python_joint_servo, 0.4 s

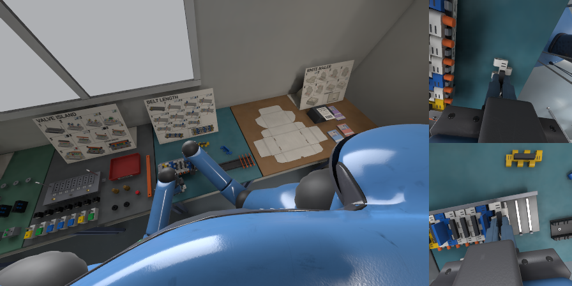R joints -32 8 99 -8 -95 31, 477 -4 89, 26 -1 -97, 0 -100 1, 9. L joints -20 -11 110 0 -99 -64, 349 120 25, 0 0 -100, -99 -11 0, 9. Torso joints 787. Base. Camera 96 -18 848, 51 -14 -85, -27 -96 0
right.servo_j([-0.562, 0.139, 1.729, -0.147, -1.651, 0.535])
right.gripper.move(0.009)
left.servo_j([-0.345, -0.193, 1.912, -0.002, -1.723, -1.114])
left.gripper.move(0.009)
torso.move(0.787)
base.move(0.000, 0.000, 0.000)

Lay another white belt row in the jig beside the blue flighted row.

right.servo_j([-0.580, 0.140, 1.725, -0.146, -1.651, 0.553])
right.gripper.move(0.000)
left.gripper.move(0.000)
